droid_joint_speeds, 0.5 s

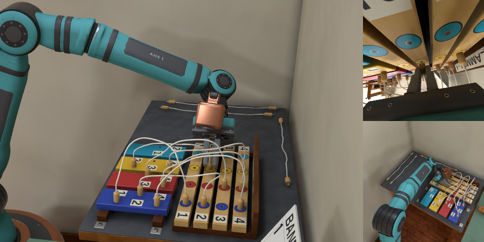R joints 28 17 97 -51 84 116, 600 -483 61, -51 -61 -61, 77 -64 0, 12. Base. Camera 46 -1278 642, 46 78 -43, 86 -51 0

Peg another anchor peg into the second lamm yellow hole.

[-0.02, 0.01, -0.01, 0.01, 0.02, 0.01, 1.00, 0.000, 0.000, -0.002]
